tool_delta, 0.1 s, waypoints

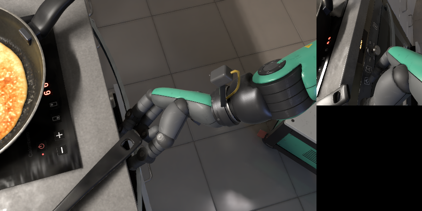R -34 581 158, -67 38 -64, -42 51 75, 25, tips 21 28 154, 22 92 155, 9 54 93. Camera 1406, 2 92 38, 100 -2 0

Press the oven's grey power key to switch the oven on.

R496500488502501502499t500500500i500501500m500499500
